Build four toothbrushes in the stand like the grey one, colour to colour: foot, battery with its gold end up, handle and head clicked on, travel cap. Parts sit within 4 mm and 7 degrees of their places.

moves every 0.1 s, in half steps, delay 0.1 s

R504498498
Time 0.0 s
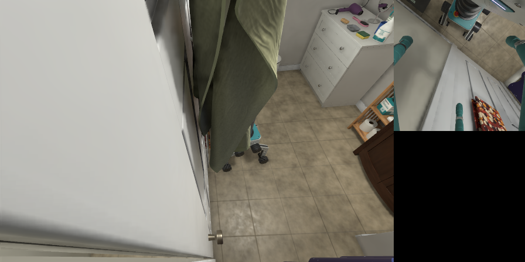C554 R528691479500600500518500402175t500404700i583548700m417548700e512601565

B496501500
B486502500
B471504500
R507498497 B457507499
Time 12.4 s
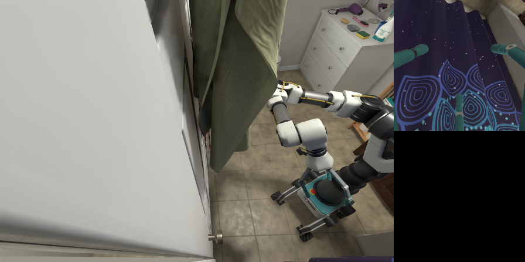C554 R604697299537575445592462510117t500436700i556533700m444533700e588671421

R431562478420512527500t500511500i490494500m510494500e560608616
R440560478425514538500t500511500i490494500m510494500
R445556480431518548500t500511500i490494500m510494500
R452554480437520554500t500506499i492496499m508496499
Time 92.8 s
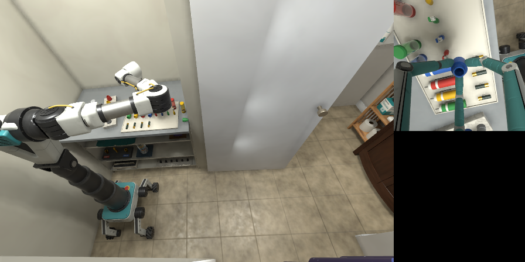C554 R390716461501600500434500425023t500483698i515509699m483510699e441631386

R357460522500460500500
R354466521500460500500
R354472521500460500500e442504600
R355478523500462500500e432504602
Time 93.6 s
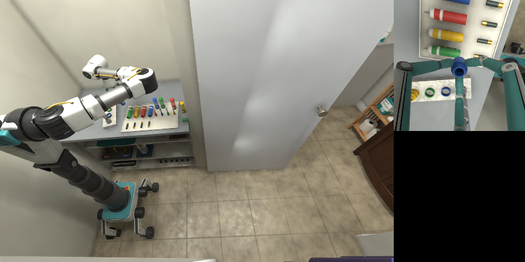C554 R342709469501600500472500404023t500483698i515509699m483509699e419633421

R354518521500474500500
R356530520
R363544517
R375566509i480491492e402538550
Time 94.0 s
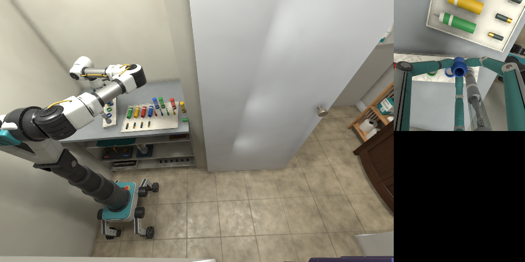C554 R319713473502600500483500402023t500483698i515509699m483509699e400637435

R393584501
R428586495503498501500
R458578490
R483550490
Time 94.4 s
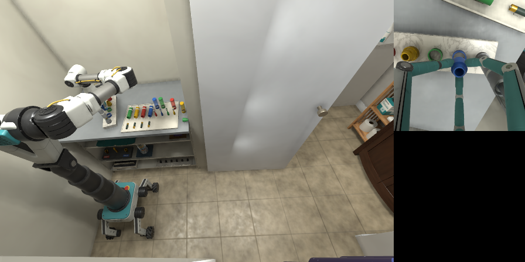C554 R305727473502600500483500401023t500483698i514509699m483509699e388644439

hold
R498506496
hold
hold
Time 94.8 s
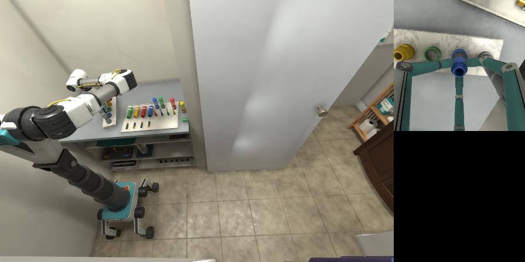C554 R304730473501600500483500401023t500483698i514509699m483509699e388646439

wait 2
R500508500499502498500
R502520499
R500534500
R499540498
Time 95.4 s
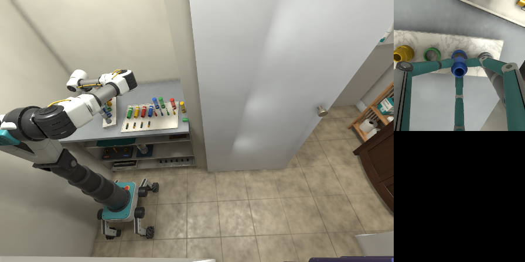C554 R304732473502600500483500401023t500483698i514509699m483509699e387647439

R497536499
R499528498
R498524496
R499524498
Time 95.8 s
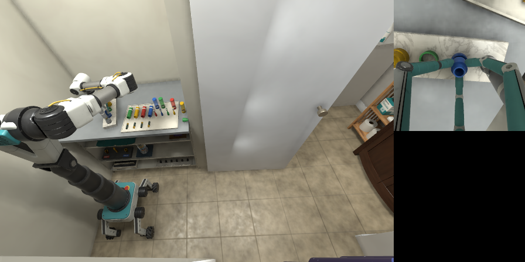C554 R304739473502600500483500402023t500483698i514509699m483509699e387651438

R497518499
R497510499
Rt499512496i480492492m522489491
hold
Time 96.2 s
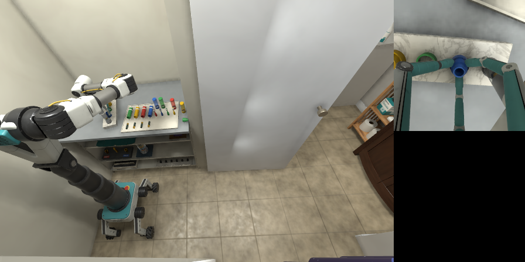C554 R304742473502600500483500402023t500483698i514509699m483509699e386652438

hold
Rt499512497m521490492
hold
R498500496
hold
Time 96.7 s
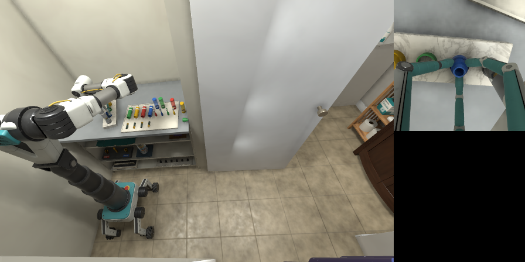C554 R304742473502600500483500402023t500483698i514509699m483510698e386652438

hold
Rt500506498i490496496m511495496
Rt500501500i500500501m500500501
Rt500499500i501500500m499500500
Rt500498500i501501500m499501500
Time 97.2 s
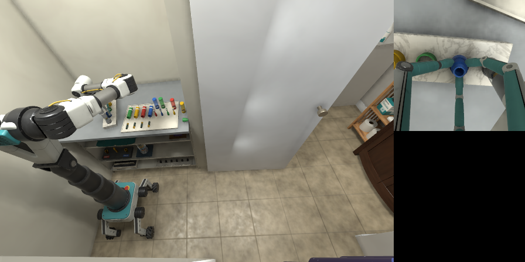C554 R304742473502600500483500402024t500482699i515510699m483510699e386652438

Rt500498500i501501500m499501500
Rt500498500i502501500m498501500
Rt500493500i507504500m494503500
Rt500493500
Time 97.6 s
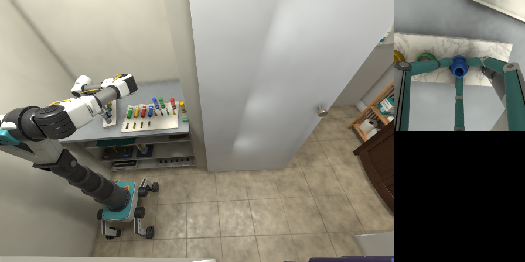C554 R304742473502600500483500402029t500480699i517511699m481511699e386652438

Ri505503500m497502500
Rt500498501
hold
Ri501500500
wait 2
R499468498
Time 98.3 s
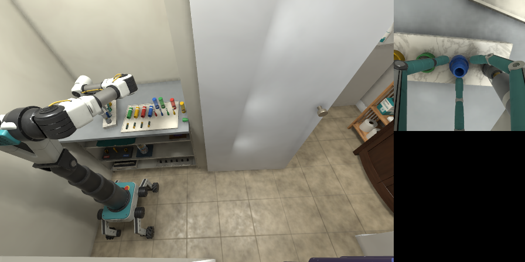C554 R304742473502600500483500402043t500472700i524514699m476514699e386652438

R501438497500504500500
R517404495501514497500
R539392489500526496500
R572398484502538495500e568444481
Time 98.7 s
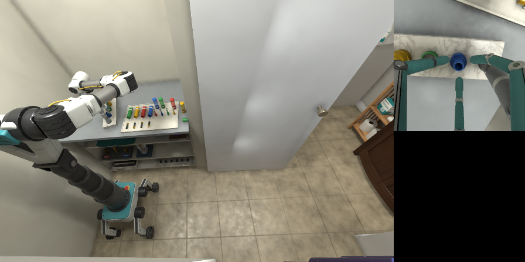C554 R307730472503600500476501403043t500472700i524514699m476514699e390647438

R597416477502544495500
R617438472501550493500
R627456470501552493500
R632470472501556493500
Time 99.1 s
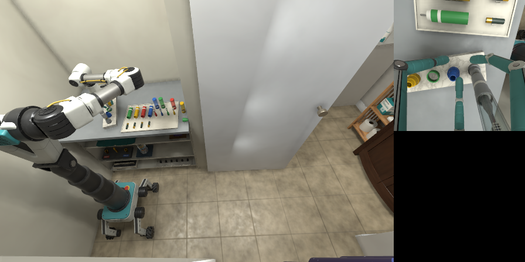C554 R325718469506600500452503413043t500472700i524514699m476514699e404640431

R634480471503558492500
R634490471503562492500
R634496471505564491500
R634500471505564491500e582484413
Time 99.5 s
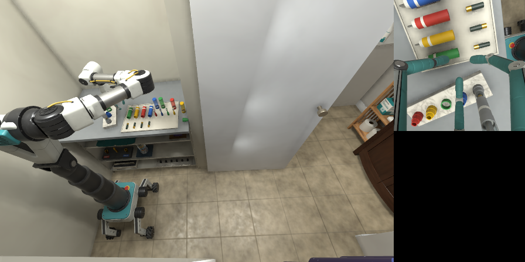C554 R348716464509600500425507434043t500472700i524514699m476514699e420638418

R634504471507566490500
R634508471507566490500
R634512471509566490500
R634516471509566490500
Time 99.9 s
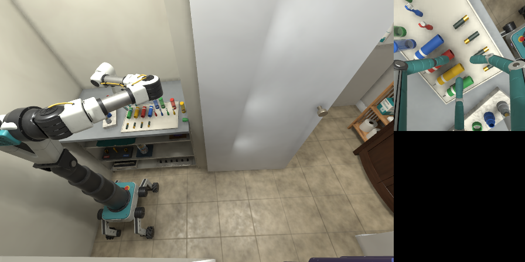C554 R371717460514599499407513467043t500472700i524514699m476514699e432636404

R635516473509564490500
R633520474511564491500
R634522476511562491500
R632526477511560491500
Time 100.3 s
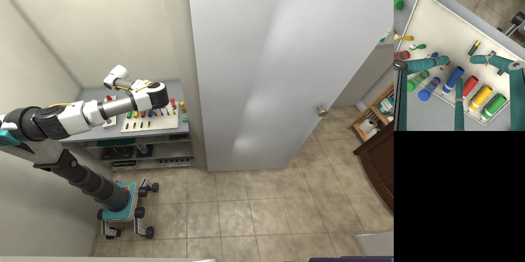C554 R393721456518598499402518504043t500472700i524514699m476514699e440634389

R632526477511558491500
R630530477511554491500
R633532479511552491500
R631536479512546493500
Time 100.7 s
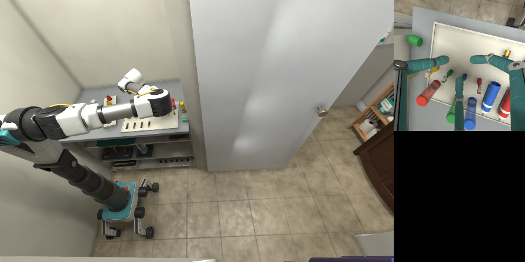C554 R416726452523597498409522536043t500472700i524514699m476514699e444633377

R630540482512542493500
R629544485508532494500
R625548486507522495500
R612548490504512498500
